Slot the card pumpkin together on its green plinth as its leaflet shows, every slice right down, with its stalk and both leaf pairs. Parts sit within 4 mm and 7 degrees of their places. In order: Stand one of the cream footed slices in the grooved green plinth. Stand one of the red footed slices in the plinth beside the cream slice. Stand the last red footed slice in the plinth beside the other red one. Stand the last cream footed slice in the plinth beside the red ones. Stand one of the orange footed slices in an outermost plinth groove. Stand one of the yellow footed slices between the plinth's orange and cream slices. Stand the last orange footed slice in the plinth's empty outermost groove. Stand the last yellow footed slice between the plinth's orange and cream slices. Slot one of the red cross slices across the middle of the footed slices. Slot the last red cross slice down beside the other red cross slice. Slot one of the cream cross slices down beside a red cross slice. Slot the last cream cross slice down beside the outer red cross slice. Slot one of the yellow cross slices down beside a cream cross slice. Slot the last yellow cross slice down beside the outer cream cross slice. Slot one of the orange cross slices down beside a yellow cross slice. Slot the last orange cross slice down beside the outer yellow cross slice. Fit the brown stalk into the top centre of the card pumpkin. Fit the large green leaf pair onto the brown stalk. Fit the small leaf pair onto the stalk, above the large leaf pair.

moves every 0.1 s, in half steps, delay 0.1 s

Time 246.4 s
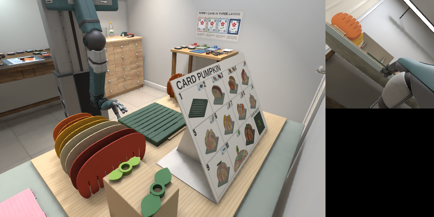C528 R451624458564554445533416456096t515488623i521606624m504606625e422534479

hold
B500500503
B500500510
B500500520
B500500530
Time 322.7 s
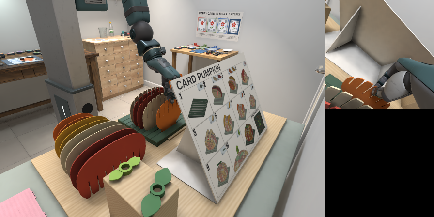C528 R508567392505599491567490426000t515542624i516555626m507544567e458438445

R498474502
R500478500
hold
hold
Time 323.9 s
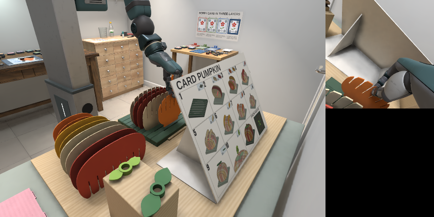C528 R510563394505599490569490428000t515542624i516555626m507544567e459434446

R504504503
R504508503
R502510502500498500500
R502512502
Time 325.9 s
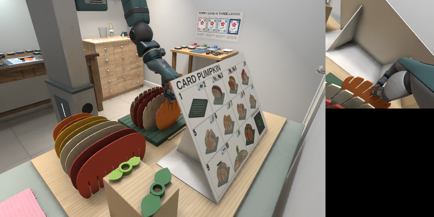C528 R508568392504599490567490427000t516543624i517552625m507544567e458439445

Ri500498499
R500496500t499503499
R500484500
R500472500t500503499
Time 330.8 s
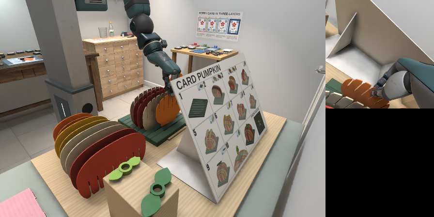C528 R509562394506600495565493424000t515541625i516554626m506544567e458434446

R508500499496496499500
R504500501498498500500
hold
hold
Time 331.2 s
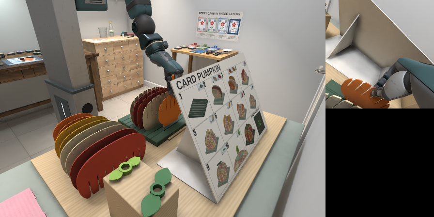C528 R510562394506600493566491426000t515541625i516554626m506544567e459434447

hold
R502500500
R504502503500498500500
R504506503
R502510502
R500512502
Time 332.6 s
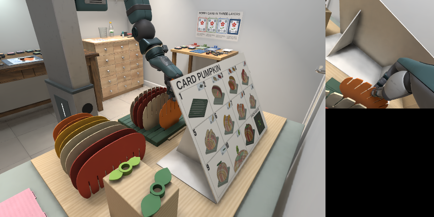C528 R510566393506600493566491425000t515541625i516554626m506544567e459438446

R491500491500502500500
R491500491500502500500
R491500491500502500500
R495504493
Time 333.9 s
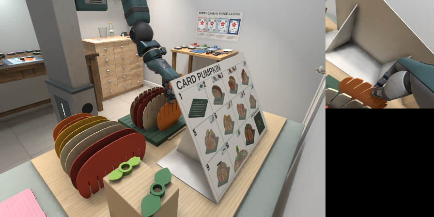C528 R508568391505600493565491424000t515541625i516554626m506544567e458439444

Rt500499500i500501500
Rt500497500i500503500
Rt500495500i499505500
Rt500495500i499505500m500500502
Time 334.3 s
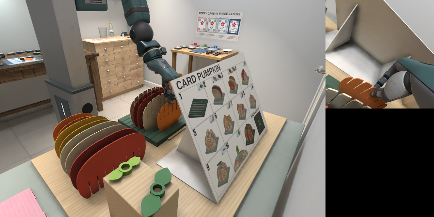C528 R508568391505600493565491424000t515539625i516556626m506544567e458439445

Rt500497500i499503500
Ri500500499m500500502
R500498500m500500502
R500482500t500500499m500500502
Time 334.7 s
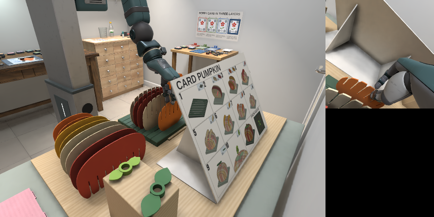C528 R508567391505600493565491424001t515535625i516558625m506545570e458439444

R499466504500498500500t501499499i500502500m500500502
R493460521m500500502
R488462543502498500500t500499500m500500502
R481472568502496500500
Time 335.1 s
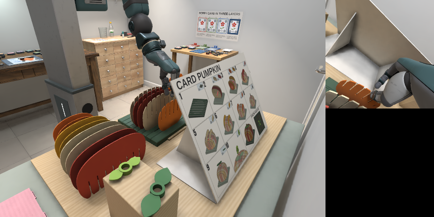C528 R507561394506600493565491425002t515535624i516559625m506545572e457433446

R476484586502494500500m500499501
R480492576502494500500m500499501
R487496555502496502500
R494500529
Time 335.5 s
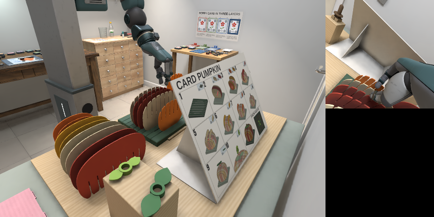C528 R502557410506600494568492427002t515534624i516559625m506544574e458424451

hold
R500500502500500500500
hold
hold
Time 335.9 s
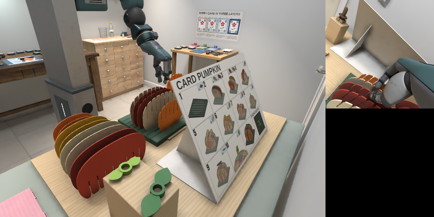C528 R502557412506600494569492428002t515534624i516559625m506544574e458423452

hold
B507500500
B519500501
B533500501
R505500507 B545500501
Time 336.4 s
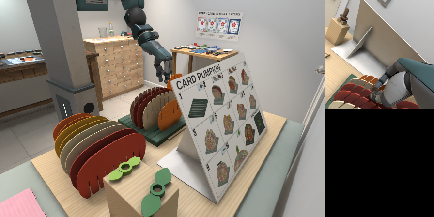C528 R503557414506600495569492428002t515534624i516559625m506544574e461423455

B554500501
B559500501
B562500501
B561500501
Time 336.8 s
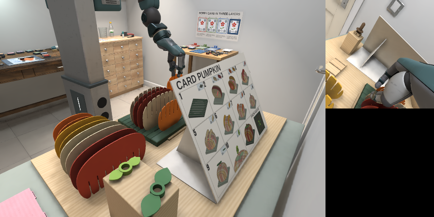C528 R519557436506600495569492428002t515534624i516559625m506544574e478423478

B557500501
B549500501
B538500501
B526500500
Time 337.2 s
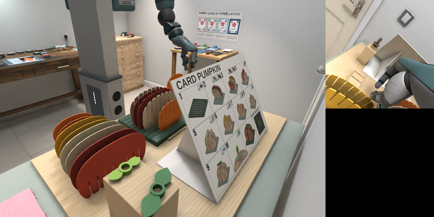C528 R534557455505600494569492428002t515534624i516559625m506544574e491423496

B512500500
hold
hold
hold
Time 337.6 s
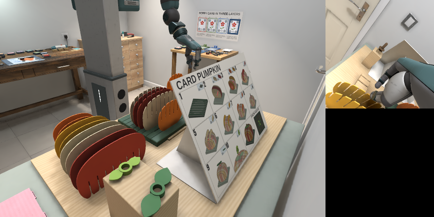C528 R536557459506600494569492428002t515534624i516559625m506544574e493423498

hold
R503522496
R499544490
R499552492
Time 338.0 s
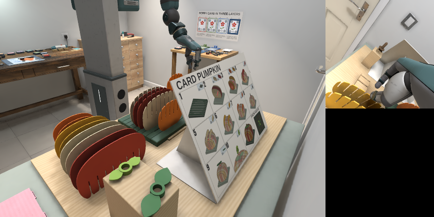C528 R536559458505600494569492428002t515534624i516559625m506544574e493424498

R500546498
R500528500
hold
R498500500
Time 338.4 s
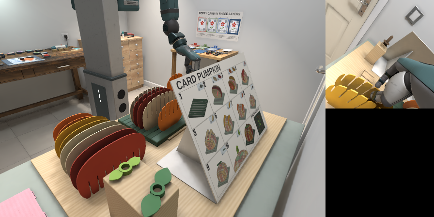C528 R536568457505600494569492428002t515534624i516559625m506544574e495433495

Rt500505500i500497500
hold
Rt500505500i500496500
Rt500505500i500496500
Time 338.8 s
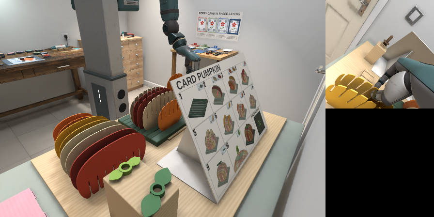C528 R536568457505600494569492428000t515537624i516557625m506544574e495433495

Rt500504500i500496500
Rt500504500i501496500
Rt500503499i500497499
Rt501505498i501496498m500500497
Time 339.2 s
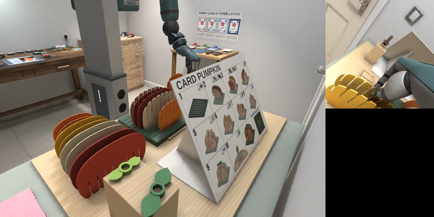C528 R536568457505600494569492428000t515541625i516555626m506544574e495433495

Rt501506498i501495498
Rt501507498i501494498m500500497
Rt500506498m500500497
hold
Rm500500497
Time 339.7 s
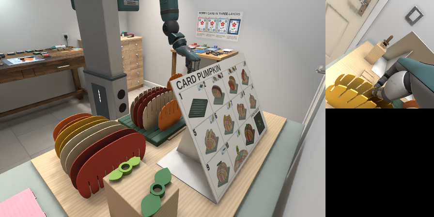C528 R536568457505600494569492428000t515542624i516554625m506544569e495433495

R500498500
R500482500
R500464500
R500452500
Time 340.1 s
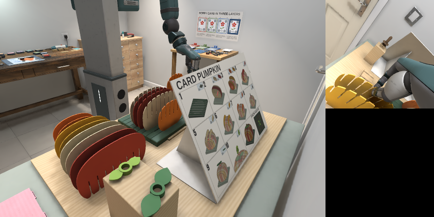C528 R536566457505600494569492428000t515541624i516554625m506544568e494432495

R500442500
R500424500
R500408500
R498400500
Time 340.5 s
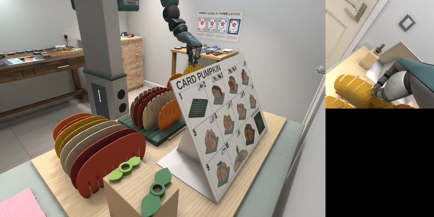C528 R536551457506600494569492428000t515541624i516554625m506544568e491420499

R501402496500502500500
R511420475
R520444454502504500500
R523472449502504500500
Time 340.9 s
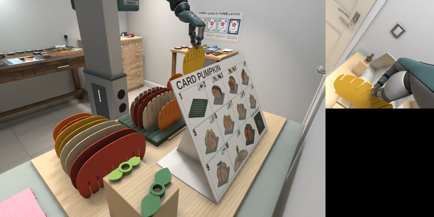C528 R538531452506600494568492427000t515541624i516554625m506544568e484404505

R518490456
R509498475500502500500
R503498490
hold
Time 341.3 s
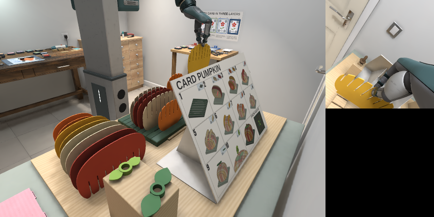C528 R541530446505600495567492426000t515541624i516554625m506544568e484406504

hold
hold
B493500500
B481500500
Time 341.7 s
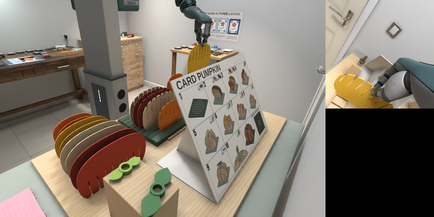C528 R541530446506600495566492426000t515541624i516554625m506544568e484406504

B468500500
B457500500
B448500501
B441500501
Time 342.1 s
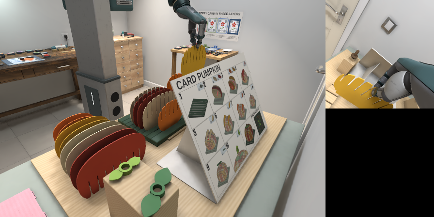C528 R532530434506600494566492426000t515541624i516554625m506544568e477406493

B437500501
B437500501
B440500500
B445500500
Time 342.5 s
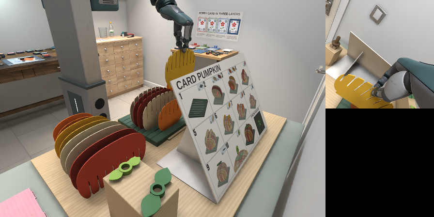C528 R515530409506600495567492426000t515541624i516554625m506544568e457406467

B452500500
B463500501
B475500500
B488500500
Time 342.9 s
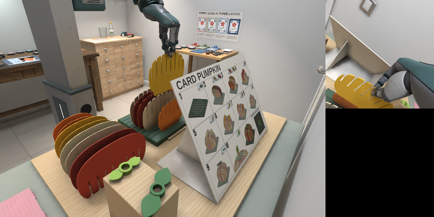C528 R505530397506600495567492426000t515541624i516554625m506544568e449406455

hold
hold
Rt502506498m500500499
hold
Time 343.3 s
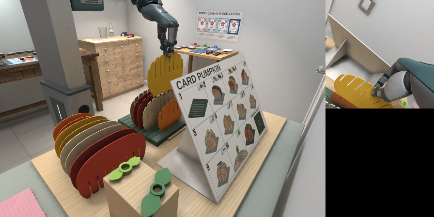C528 R505530396506600494567492426000t515541624i516554625m506544567e447406453

hold
hold
hold
hold
